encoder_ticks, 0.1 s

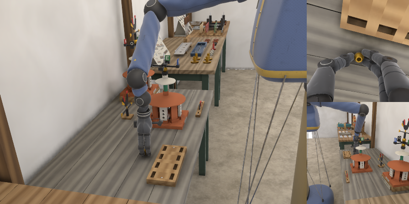R joints 80 12 -124 94 -54 -13 76, 639 22 23, 1 0 -100, -9 100 0, 19, tips 0 -21 176, 15 20 178, -15 22 178. Torso joints 843. Base. Camera 327 1248 784, 19 -91 -38, -98 -18 -6
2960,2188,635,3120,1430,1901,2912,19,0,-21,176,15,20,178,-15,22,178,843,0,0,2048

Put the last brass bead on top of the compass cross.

2962,2189,636,3125,1427,1902,2914,5,0,-13,174,15,14,175,-15,16,176,843,0,0,2048
